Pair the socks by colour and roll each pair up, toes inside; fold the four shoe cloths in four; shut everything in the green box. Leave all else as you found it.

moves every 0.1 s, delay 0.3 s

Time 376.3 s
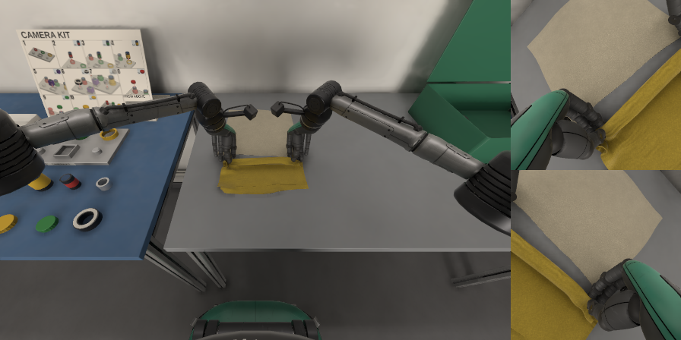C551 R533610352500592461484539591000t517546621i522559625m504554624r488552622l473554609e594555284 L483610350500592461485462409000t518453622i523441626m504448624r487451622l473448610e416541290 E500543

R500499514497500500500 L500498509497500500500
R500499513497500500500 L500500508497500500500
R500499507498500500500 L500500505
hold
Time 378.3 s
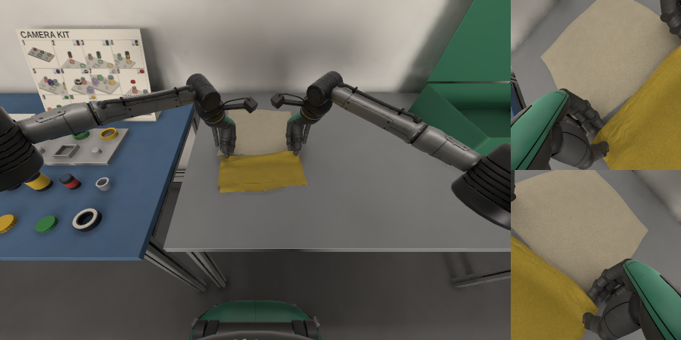C551 R533605359501595469484530594026t515527624i521567625m504567625r487568622l473570610e593553286 L483605355500595469486470406022t515471625i521435626m504435626r487434622l472433609e417539290 E500543

R500472507513500500500t500498500i500502500m500502500r500502500l500502500 L500472514513500500500t500501500i500499500m500499500r500499500l500499500
R500474512512500500500t500493500i500507500m500507500r500507500l500507500 L500475519512500500500t500506500i500494500m500494500r500494500l500494500
R500480515511500500500t500493500i500507500m500507500r500506500l500507500 L500480521510500500500t500510500i500490500m500490500r500490500l500491500
R500488511i500506500m500506500r500506500 L500488514506500500500i500490500l500491500
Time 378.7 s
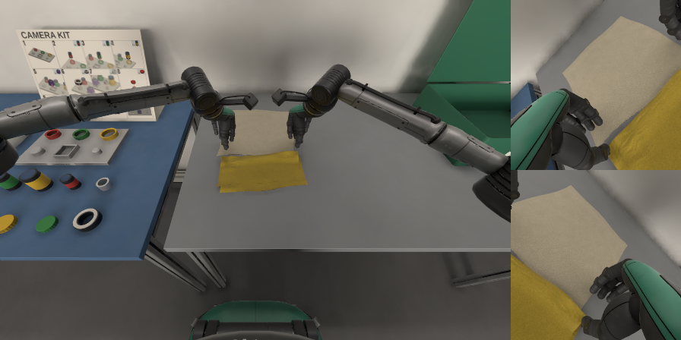C551 R533595362501599490484510598038t515521624i521574625m504574625r487574622l473576610e599550283 L483595360500599490486490402031t515476625i521430626m504430626r487429622l472427609e412534288 E500543

Ll500494500
L500499501
L500500500
hold
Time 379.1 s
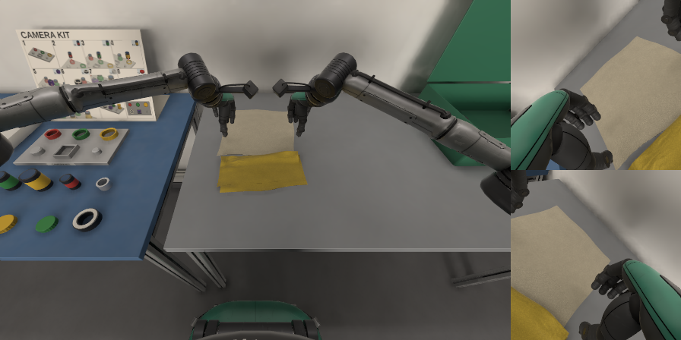C551 R533589367500600500484500599051t515514624i521580625m504580625r487580622l473583610e599549283 L483589366500600499486499401049t515485625i521421626m504421626r487420622l472419610e412533288 E500543

hold
B502500500
B504501499
B505501499
B506501499
B507501499
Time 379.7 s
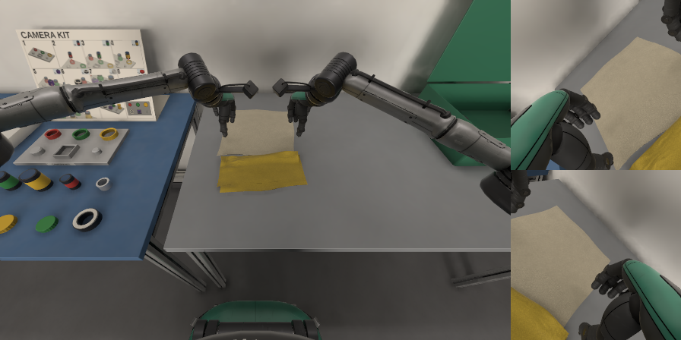C551 R533589367500600500484500599052t515514624i521580625m504580625r487581622l473583610e599549283 L483589366500600500486500401051t515486625i521420626m504420626r487419622l472417610e412533289 E500543

B508501499
B509501499
B509501498
B510502498
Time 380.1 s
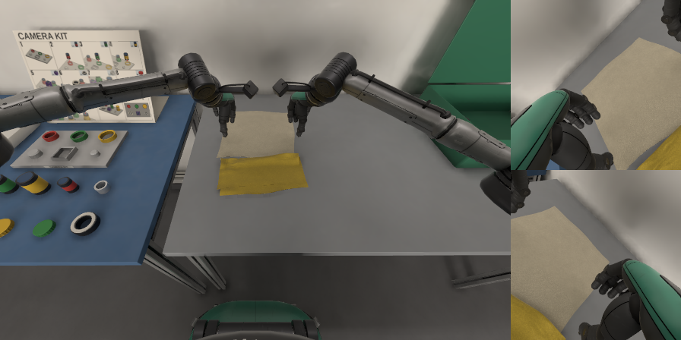C551 R533589367500600500484501599052t515514624i521580625m504580625r487581622l473583610e599549284 L483589366500600500486500401051t515486625i521420626m504420626r487419622l472417610e412533289 E500543

B510502498
B511501499
B510501499
B510502498
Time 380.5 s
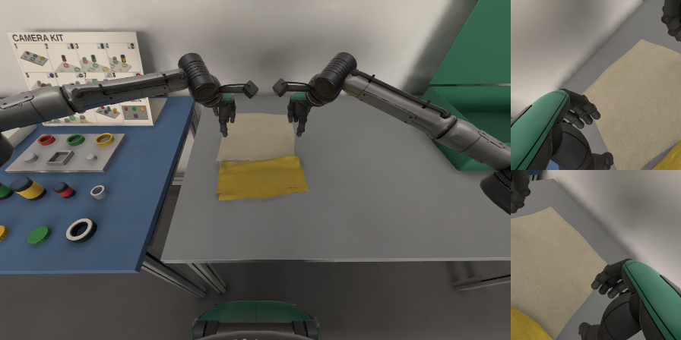C551 R533589367500600499484501599052t515514624i521580625m504580625r487581622l473583610e599549283 L483589366500600499486499401051t515486625i521420626m504420626r487419622l472417610e412533288 E500543

B509502498
B509501499
B508501499
B508501498
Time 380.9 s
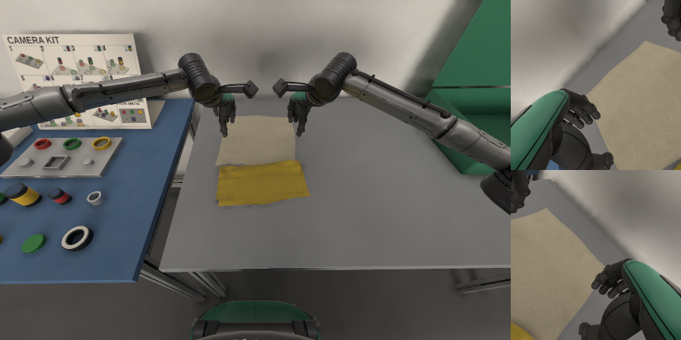C551 R533589367500600499484501599052t515514624i521580625m504580625r487581622l473583610e599549283 L483589366500600499486499401051t515486625i521420626m504420626r487419622l472417610e412533288 E500543

B506501499
B505501499
B503500500
B502500500
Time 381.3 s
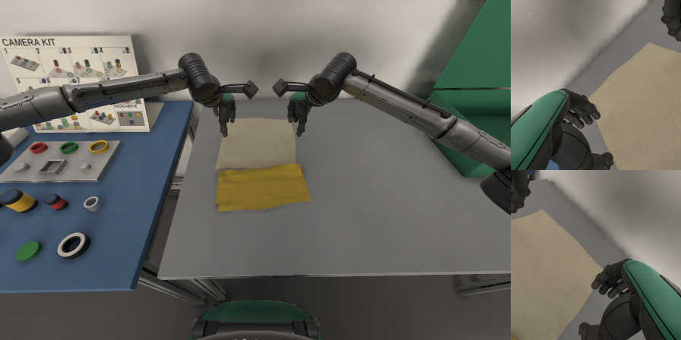C551 R533589367500600499484501599052t515514624i521580625m504580625r487581622l473583610e599549283 L483589366500600499486499401051t515486625i521420626m504420626r487419622l472417610e412533288 E500543

hold
hold
hold
hold
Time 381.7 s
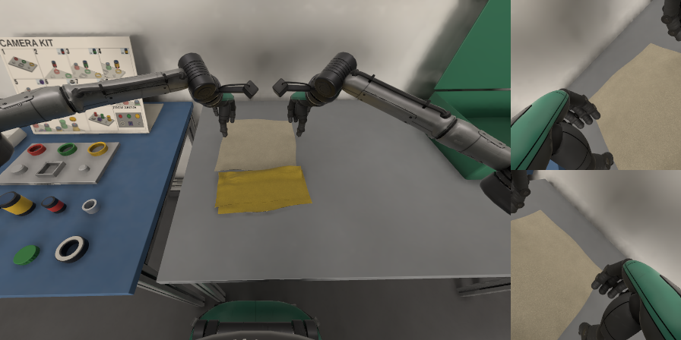C551 R533589367500600499484501599052t515514624i521580625m504580625r487581622l473583610e599549283 L483589366500600499486499401051t515486625i521420626m504420626r487419622l472417610e412533288 E500543

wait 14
E500501
E500506
E500512
E500512
hold
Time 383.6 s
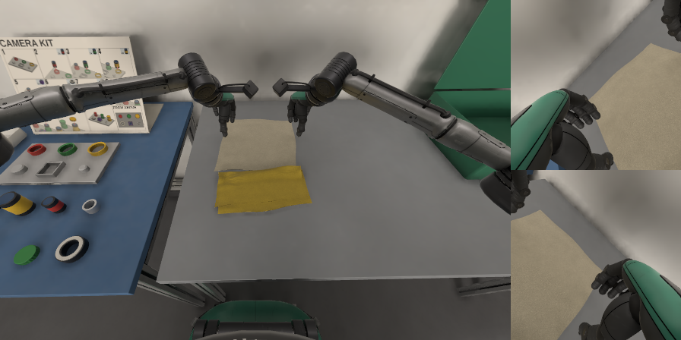C551 R533589367500600499484501599052t515514624i521580625m504580625r487581622l473583610e599549283 L483589366500600500486499401051t515486625i521420626m504420626r487419622l472417610e413533288 E500543

hold
hold
hold
hold
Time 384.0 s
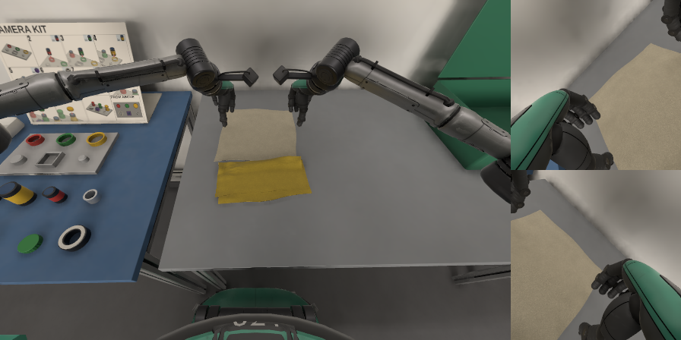C554 R533588367500600499484501599052t515514624i521580625m504580625r487581622l473583610e599548284 L483588367500600500486499401051t515486625i521420626m504420626r487419622l472417610e412532289 E500546

hold
R498505506t500499500 L499505507
R496512512500501500500t500497500i500502500m500502500r500502500l500502500 L498511515500501500500t500502500i500499500m500499500r500499500l500499500
R494520514500502500500i500503500m500503500r500503500 L497518519501502500500t500503500i500497500m500497500r500497500l500497500
R494525513501503500500r500502500 L497523519501502500500t500501500i500499500m500499500r500499500l500499500
R496528510t501497500i500503500m500503500r500503500l500502500 L497527515501502500500t500503500i500497500m500497500r500497500l500497500
R497529507501502501500 L498529510501502500500
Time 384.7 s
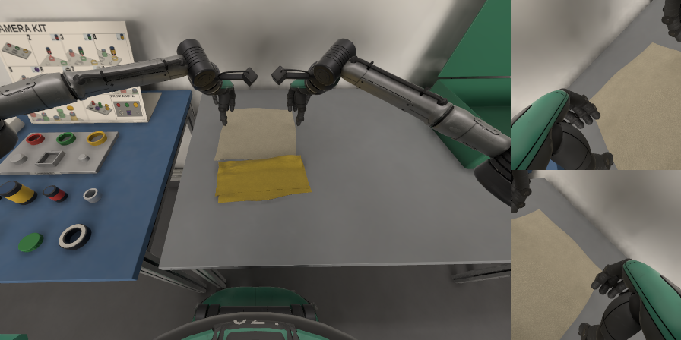C554 R533590370501600499484501599053t515513624i521581625m504581625r487581622l473584610e597549285 L482590370500600499485499401052t515486625i521420626m504420626r487419622l472417610e414533290 E500546

R498525504501502501500t500497500i500502500m500502500r500502500l500503500 L499527506501502500500t500504500i500497500m500497500r500496500l500497500
R498521501501502500500r500501500 L499522503501502500500i500498500r500498500
R500515500 L499515501e503504500
R500511500l500501500 L500509500l501500500e502501501
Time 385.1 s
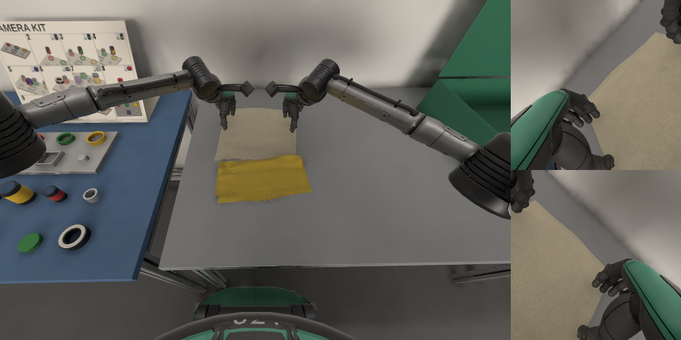C554 R531602375500600500488500599060t515510624i521584625m504584625r487585622l473587610e592553286 L481602376500600500482500402058t515489625i521417626m504417626r487416622l472413610e419539291 E500546

R500507500l499502499 L500507500
R500508499 L500507499
L500503500
hold
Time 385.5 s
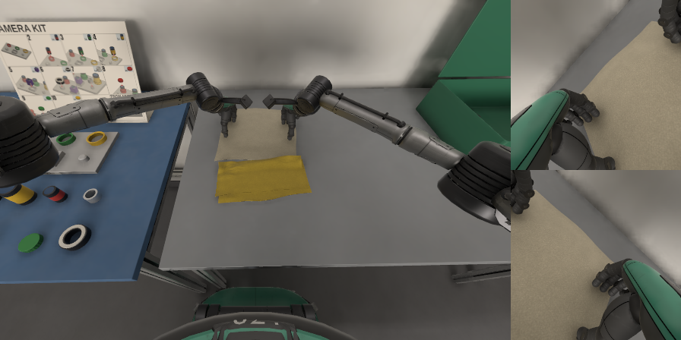C554 R530610375500600501489499599062t515508624i521585625m504585625r487586622l473589609e590557286 L481610378500600501481501402062t515492625i521415626m504415626r487414622l472412610e420542292 E500546

Rm500501500l500502499
Lt501499500
Rt500502500i500499500m500500501r500498500l500501499 Lt501498500i500501500m500501500r500501500l500501500
Rm500499500r500499500l500497500 Lt501495500i500503500m500502500r500506500l500506500
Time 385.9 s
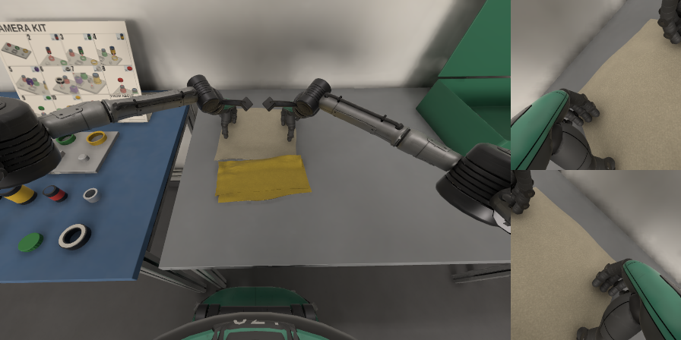C554 R530611375500600501489499599062t515508624i521585625m504585625r487586622l473586610e590557286 L481610378500600501481501402062t515492625i521415626m504415626r487414622l473412610e420542292 E500546

Rt500504500i500497500m500497500r500497500l499503499 L500502500499500500500t501484499i500508500m500505499l500506500
R500502500t501507500m500498500r500495500l499499499 Lt502474496i499513498m500508498r500505500l500505499
Rt501518499i499491500m500496500r500495500l499499498 Lt502471494i499516498m500510498r500505500l500504499
Rt502528495i499486498m500493499r500496500l499497498 Lt501484496m500510499r500508500l500508500
Rt502523496m500492499r500496500l499497498 Lt500498500i500506500m500507500r500510500l500509500
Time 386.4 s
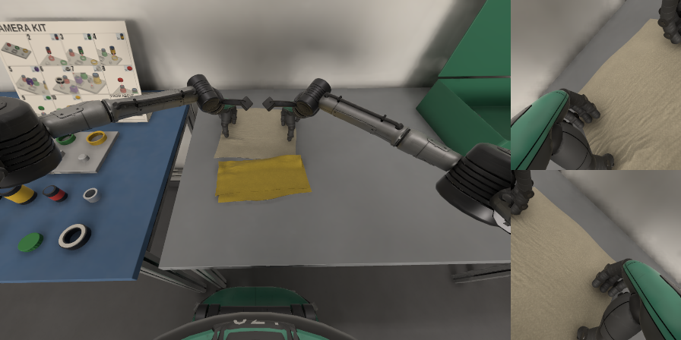C554 R530611375500600501489499599059t515509624i521583625m504584625r487583622l474583611e590557286 L481610378500600500481500402050t515484624i521420626m504418625r487420622l473418610e421542292 E500546

Rt501513498i500490499m500492500r500493500l499494499 L499500500t499505502i500501500r500507500l500506500
Rt500500501i500495500m500494500r500491500l499493500 Lt499512503i500495501m500497501r500499500l500499500
Rt499495502r500491500l500492500 Lt499517503i500490501m500493501r500492500l500492500
Rt499494502m500497500r500493500l500494500 Lt499517502i500489501m500492501r500491500l500492500
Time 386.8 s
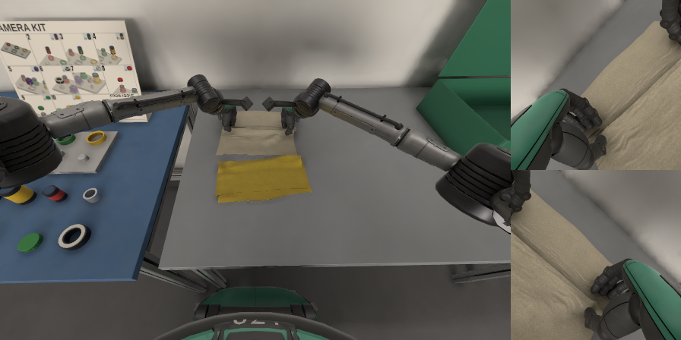C554 R530611375500600501489499599021t517536620i521570624m504575624r487576622l473578609e590557286 L481611378500600500481500402019t516465621i521433624m504430624r487430622l473428609e421542292 E500546

Rt499495502i500500501m500498501 Li500491501m500494501l500494500
Rt499496501i500501501m500499501l500497500 Lt500507501i500494501
Rt499496501r500498500 Lt500505501i500496501
Rm500499500r500498500l500498500 Li500497500
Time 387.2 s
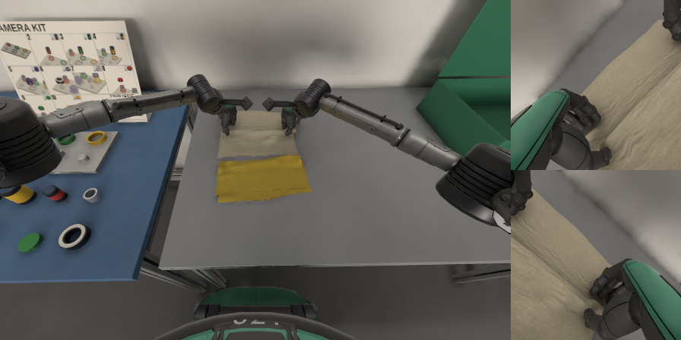C554 R530611375500600501489499599022t516532622i521568624m504570624r487567622l473570609e590557286 L481610378500600500481500402043t515481624i521423625m504423625r487422622l473420609e421542292 E500546

Rt500497501m500500501r500499500l500499500 Lt500496500i500501500m500501500r500504500l500505500
Rt500494501i500504500m500503500r500505500l500505500 Lt501485498i500507499m500504499r500505500l500506500
Rt500490501i500507500m500506500r500511500l500510500 Lt501474495i500513498m500506499
Rt500489500i500507500m500507500r500511500l500511500 Lt502472492i500515497m500508498r500503500
Rt500490501i500505501m500506501 Lt501485496i500510498m500507499r500505500l500504500
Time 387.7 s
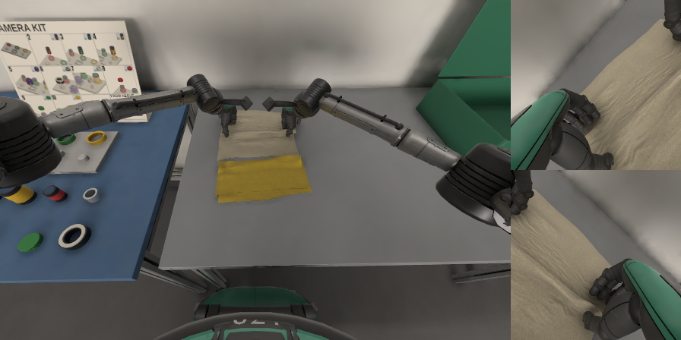C554 R530611375500600501489499599025t515529623i521568625m504569625r487565622l473567609e590557286 L481610378500600500481500402051t515486625i521419626m504421625r487422622l473420609e421542292 E500546

Rt500491501 Lt500499501i500504500m500505500r500506500l500506500
Rt500493501 Lt499508504i500499501r500506500l500506500
Rm499502500 Lt499508504m500501501r500505500l500505500
Rt500504500i500497500m499500500r500496500l500496500 Lt499507502i500498501m500500501r500502500l500502500
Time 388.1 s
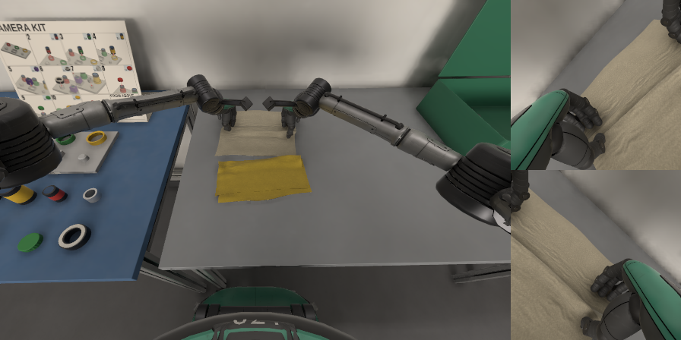C554 R530611375500600501489499599041t515520624i521575625m504576625r487576622l473578609e590557286 L481611378500600500481500402011t517458618i521434623m504429624r487427622l473425609e421542292 E500546

Rt501513498i500493498m500497499r500494500l500494500 Lt499509502i500496501m500498501r500498500l500498500
Rt501523496i500489498m500494499 Lt499513502i500494501m500495501r500493500l500493500
Rt502527493i500487497m501492498r500497500l500497500 Lt500513502i500493501r500492500l500492500
Rt501515496i500492498m500495499r500497500l500496500 Lt500512501m500495500
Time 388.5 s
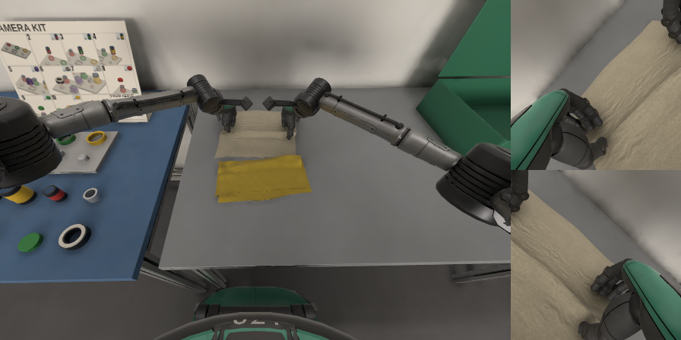C554 R530610375500600501489499599046t515515625i521576626m504577625r487576622l473578609e590557286 L481611378500600500481500402018t516466623i521433624m504431625r487434622l472432609e421542292 E500546

Rt500502500i500497500m500497500r500495500l500495500 Lt500510501
Rt499494503m500499501r500495500l500495500 Lt500509500m500499500
Rt499492503i500502501r500496500l500496500
Rt499493502i500503501m500500501l500498500 Lt500499500i500501500r500504500l500504500
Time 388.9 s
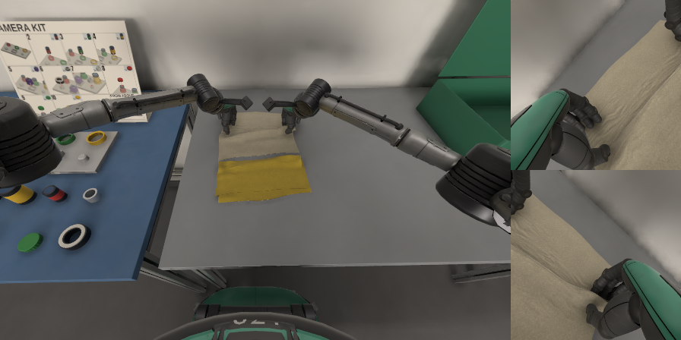C554 R530611375500600501489499599010t517541619i521563623m504570623r487570622l473572609e590557286 L481610378500600500481500402035t515477624i521426625m504427625r487426622l472424609e421542292 E500546

Rt499492502i500505501m500501501r500502500l500502500 Lt500487498i500506499m500502499r500506500l500505500
Rt499489502i500507501m500503501r500506500l500506500 Lt501476496i500511498m500505499l500505500
Rt500490502i500507501r500507500l500507500 Lt502471492i499514497m500507498
Rt500490501i500506501m500503501 Lt502480494m500506499r500502500l500503500
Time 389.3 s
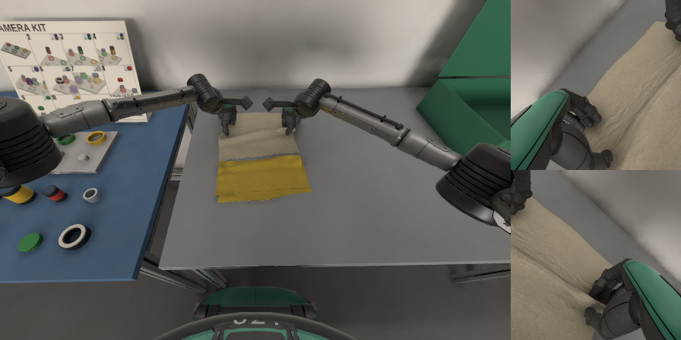C554 R530611375500600501489499599017t516534622i521563624m504568624r487565622l473567609e590557286 L481610378500600500481500402042t515483624i521426625m504426625r487426622l472424609e421542292 E500546

Rt500492501i500503501 Lt500495499i500504500m500504500r500504500l500505500
Rt500501500i501500500r500496500l500496500 Lt499504502l500503500
Rt501510499i500496500m500498500r500494500l500495500 Lt499511505i500496502m500500501r500501500l501500500
Rt502520496i500492498m500496499r500495500 Lt499517505i500492502m500498501r500497500l500497500
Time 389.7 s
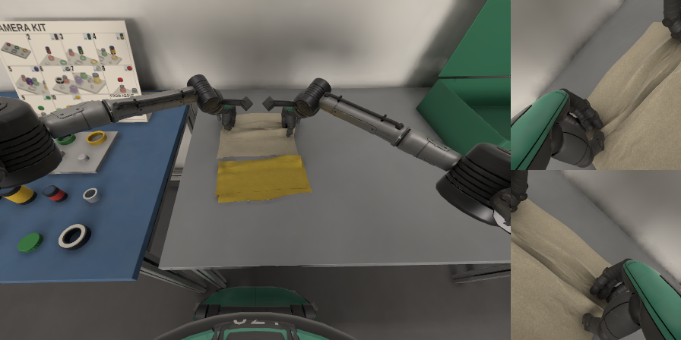C554 R530611375500600501489499599030t515526624i521571625m504571625r487572622l473573609e590557286 L481611377500600500481500402003t517454618i520440623m504432624r487431622l472429609e421542292 E500546

Rt502525492i499488497m500493498 Lt499517504i500491501m500497501r500496500l500496500
Rt501515496i500492498m500495499r500498500l500498500 Lt499514503i501492501
Rt500501500i500498500m500498500r500498500l500497500 Li501494501
Rt499493503i500502501r500497500l500496500 Li500496501
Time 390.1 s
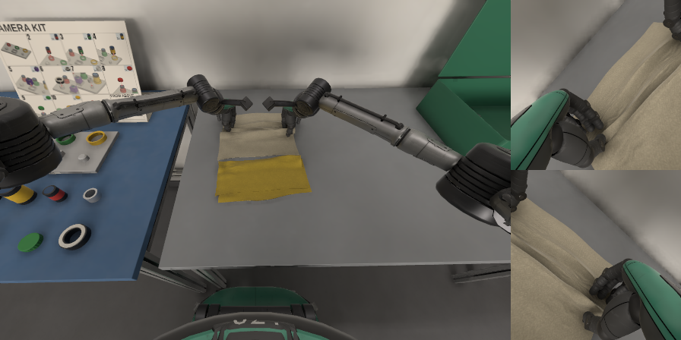C554 R530611375500600501489499599022t516532623i521567625m504570625r487567622l473569609e590557286 L481611378500600500481500402013t516463622i520438624m504433625r487433622l473431609e421542292 E500546

Rt499492503m500500501r500497500l500496500 Lt500503500
Rt499493503i500502501l500498500 Lt500497500i499500500r500504500l500504500
Rt500492502i500503501r500501500l499501500 Lt501488498i500505499m500502500r500505500l500505500
Rt500490502i501504501m500501501r500504500l499504500 Lt502478494i500510497m500505498
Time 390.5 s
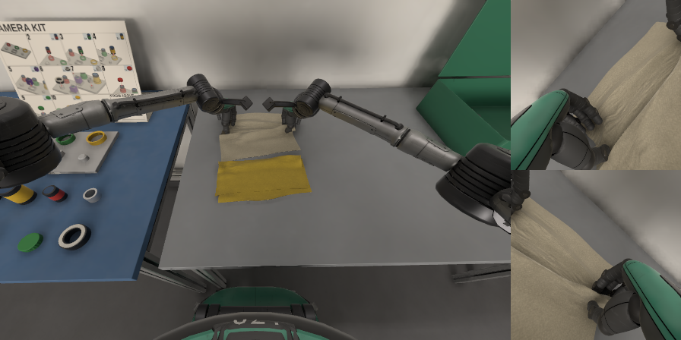C554 R530611375500600501489499599006t516543620i521561623m504566624r487564622l473566609e590557286 L481610378500600500481500402030t515476625i521430625m504431625r487431622l472428609e421542292 E500546

Rt500490502i501504501l500505500 Lt503473490i500515496m500507498
Rt500497501m500502501r500499500l500499500 Lt502479492i500512497m500507498r500502500l500502500
Rt500506499i500498500m500499500r500496500l500496500 Lr500502500l500502500
Rt501514496i499493498m500497499 Lt501494498m500503499r500503500l500503500
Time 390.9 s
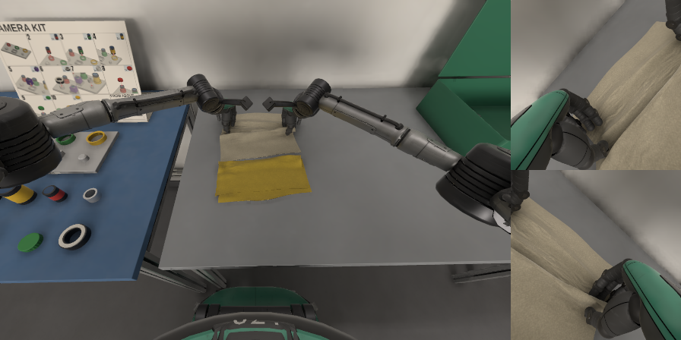C554 R530611375500600501489499599015t516534623i521563624m504565624r487564622l472566609e590557286 L481611378500600500481500402017t516465623i521434624m504433625r487435622l472433609e421542292 E500546

Rt502519493i499490497m500495498 Lt500501502i499503500m500501501r500504500l500504500
Rt502520492i499490497m500495498r500499500l500499500 Lt500499501i499505499m500502501
Ri500492498m500496499r500499500l500499500 Lt500500501r500503499l500503500
Rt501512495 Lt501492497i500510497m500505499r500503499l500503500
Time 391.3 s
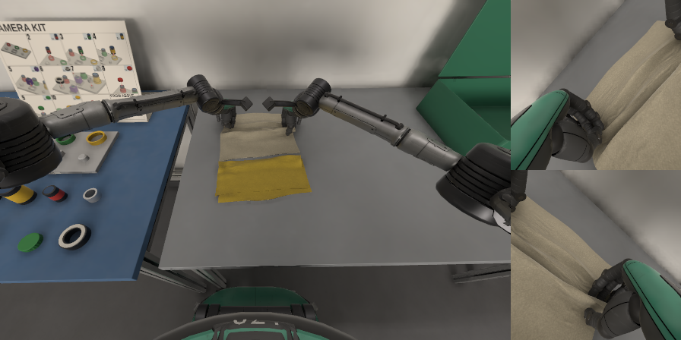C554 R530611375500600501489499599008t516540621i521561624m504564624r487562622l472564609e590557286 L481611378500600500481500402000t517449617i521442623m504440623r487438622l472436609e421542292 E500546

Rt501513494i500491497m500496499r500498500l500498500 Lt501493497i500509497r500503500
Rt501514494i500490497m500495499r500497500l500497500 Lt502491496i500510497m500504499l500502500
Lt503490495i499511496r500502500l501502500
Lm500503499
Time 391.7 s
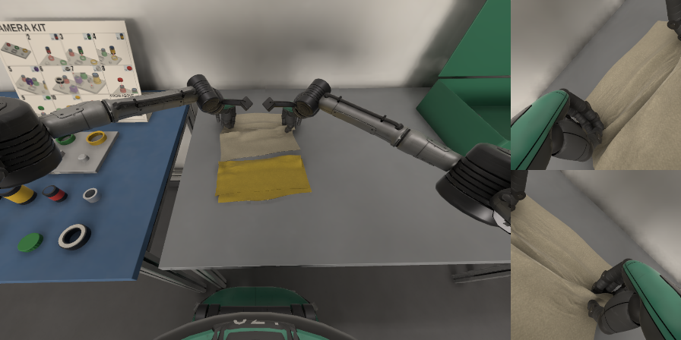C554 R530611375500600501489499599000t517546620i521559624m504561623r487561622l472563609e590557286 L481611378500600500481500402000t515449618i521442624m504443623r487442621l472440609e421542292 E500546

Rt501515493i499489496m500495499r500498500l500499500 Lt503489495i499512496m501503499r500502500l500502500
Ri499488496l500499500 Lt500513506i500499501m500498502r500502500l500503500
Rm500494498 Lt500510506i500502501m500501502r500505500l500505500
Rt501516493l500499500 Lt500508505i500503501m500502502r500505500l500506500
Rr500499500l500499500 Lt500501502i500504500m500504500r500505500l500506500
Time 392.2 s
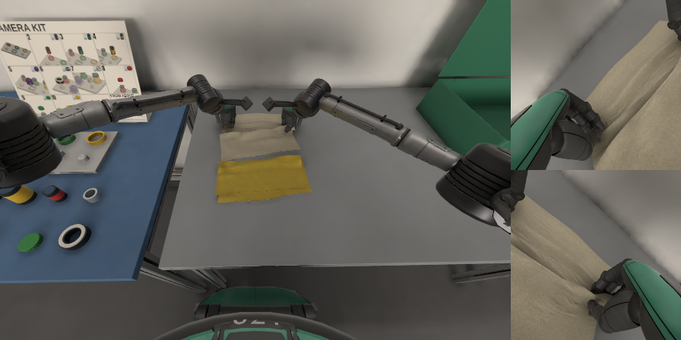C554 R530611375500600501489499599000t517546620i521559624m504561624r487558622l473560609e590557286 L481611378500600500481500402000t515448618i521443624m504444623r487444622l473442609e421542292 E500546

Ri499487495 Lt500498501i500505500m500505500r500505500
Rt501517492m500494498r500499500l500499500 Li500506500m500505500
Rr500499500l500499500 Lt500497500i500507499m500505500
Li500508498m500505500
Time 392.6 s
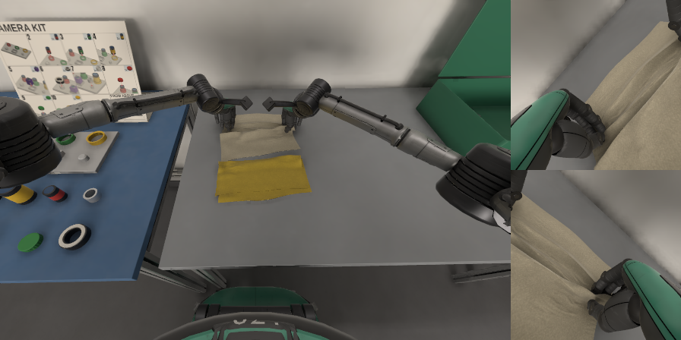C554 R530611375500600501489499599000t517546621i521559625m504559624r487557622l473559609e590557286 L481610378500600500481500402000t515456624i521445626m504446625r487450622l472450610e421542292 E500546

Ri500486495l500499500 Lt501489496i499509497m500504498
Rr500499500 Lt502477491i498516494m501508496
Lt504468485i497519491m501510494
hold
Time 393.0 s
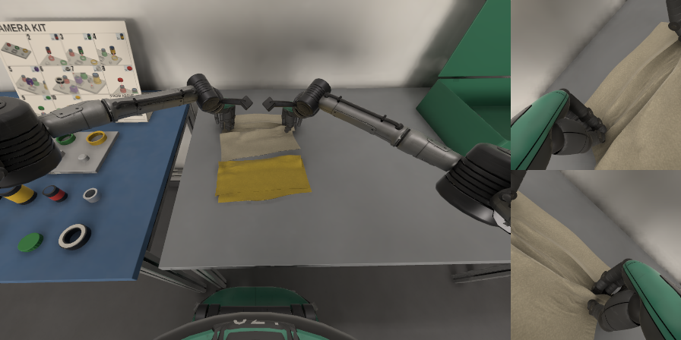C554 R530611375500600501489499599000t516546621i520560625m504559624r487556622l473558609e590557286 L481610378500600500481500402000t515456625i522447626m504451626r487453622l472451609e421542292 E500546

hold
Lt505474487
Lm503508496
hold
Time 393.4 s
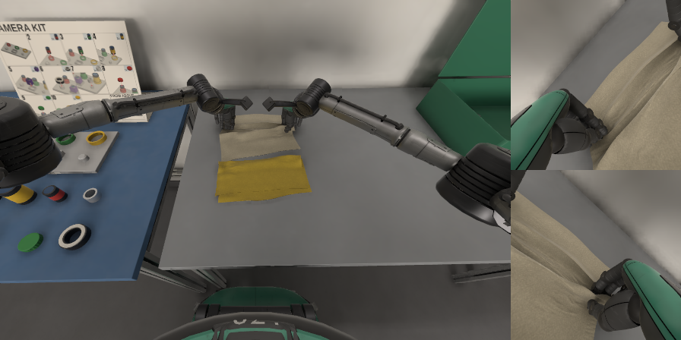C554 R530611375500600501489499599000t517546621i521560625m504559624r487555622l473557609e590557286 L481610378500600500481500402000t513450623i523450626m502452625r487453622l472451609e421542292 E500546

Lm502509496
Li496518492
R500500500 L500500500
Lt505476488
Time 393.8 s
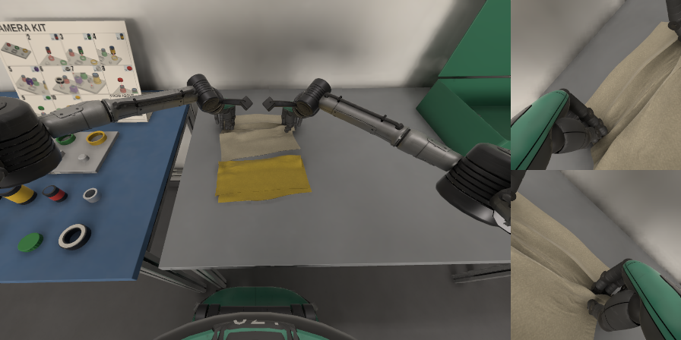C554 R530611375500600501489499599000t517546621i521560625m504559624r487555622l473557609e590557286 L481610378500600500481500402000t514449623i523450626m504452625r487453622l472451609e421542292 E500546

Ri499485495m501494498
hold
Rl500499500
Rt501518491m500494497r500499500
hold
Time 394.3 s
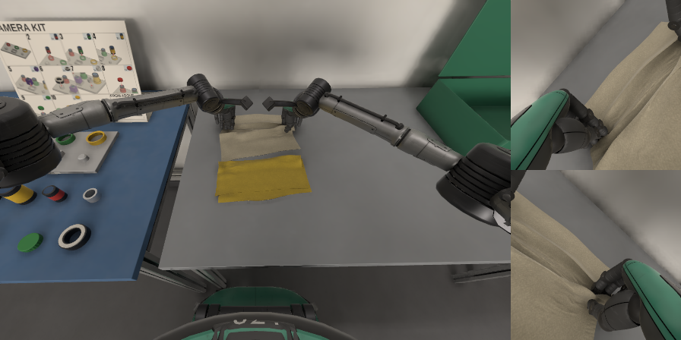C554 R530611375500600501489499599000t517546621i522559625m504558625r487554622l473557609e590557286 L481610378500600500481500402000t513448623i523450626m502453625r487453622l472451609e421542292 E500546

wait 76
L500499500
L500492500t504481490i496515493m502506496r500499500l500499500
L500484500t503492496i497510496m502503498r500498500
L500484499501499500500t501510501i497498499m501494500r500492500l500494500
L500488497503497499500t501512503i497495501m501496501r500498500l500498500
L501491495503496499500t501515503i499495500m500492501r500494500l500494500
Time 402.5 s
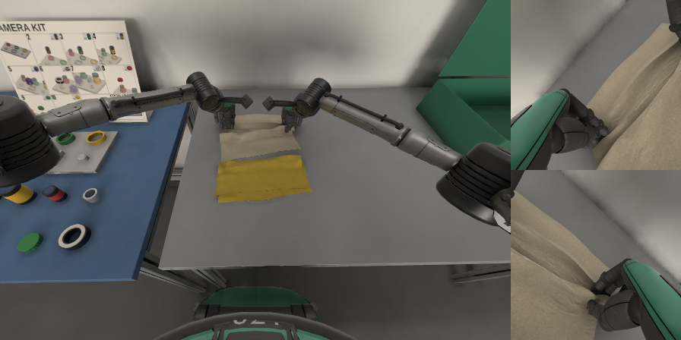C554 R530611375500600501489499599000t517546621i522559625m504558624r487554622l473556609e590557286 L481607377500600500481500402000t514445622i525453625m503454625r487453622l472450609e420541292 E500546

L501492495503497499500t501514504i500496501m500494501r500498500l500497500
L500496495t500520503i500490501m500490501r500492500l500493500
L500499495500499500500t499516503i501494502m499493502r500498500l500498500
L500500495t499522504i502488503m499490503r500494500l500494500
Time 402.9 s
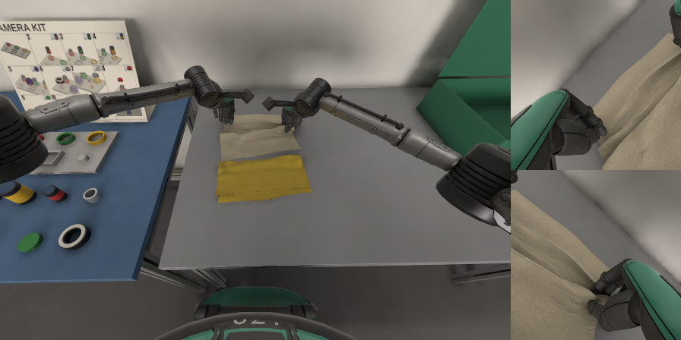C554 R530611375500600501489499599000t517546621i522559625m504558624r487554622l473556609e590557286 L481603376501600504485504401000t514446620i522450624m504452624r487447622l472446609e418540291 E500546

L501500495t499519505i502489505r500498500l500497500
L501500494t498525504i502484504m499488503r500493500l500493500
L500501494t498516503i501493502m499493502r500499500l500499500
L500503496t500510501i500490501m501492501r500494500l500494500
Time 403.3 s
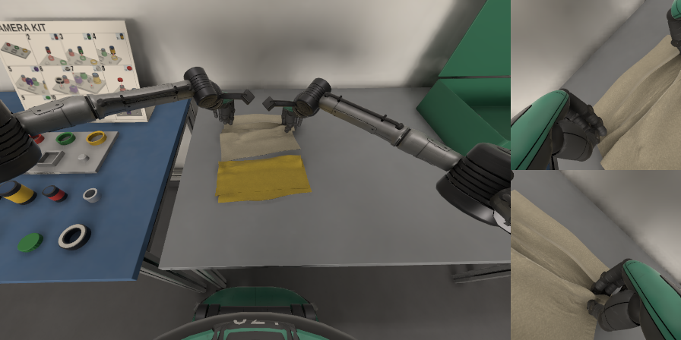C554 R530611375500600501489499599000t517546621i522559625m504558624r487554622l473556609e590557286 L481602374501600505486505401000t514448618i522451624m503450622r487442622l472440609e416540290 E500546

L500506497t501502501i499498499m501496500r500498500l500498500
L500507497t501507501i499494499m501492500r500493500l500492500
L500508497t501510501i498491498m500489500r500489500l501489500
L500510498t501512501i499488499m500487500r501489500l501488500e501501500
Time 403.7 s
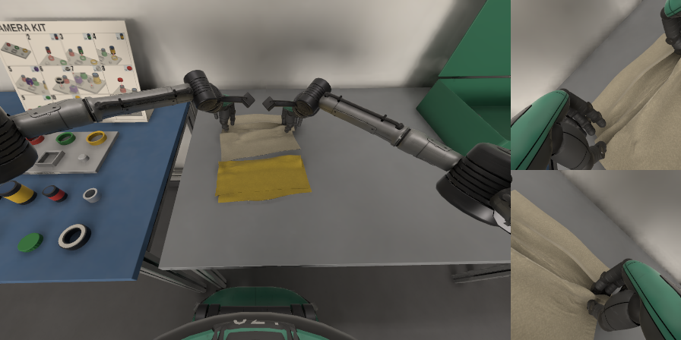C554 R530611375500600501489499599000t517546621i522559625m504558624r487554622l473556609e590557286 L481603372501600505486505401020t513471622i524434628m503437626r487437622l472435610e415540289 E500546

L500513499i499491499r500491500l500491500
L500512500r500495500
L500511500t501501501i499499500m501499500
L501506500i499500500
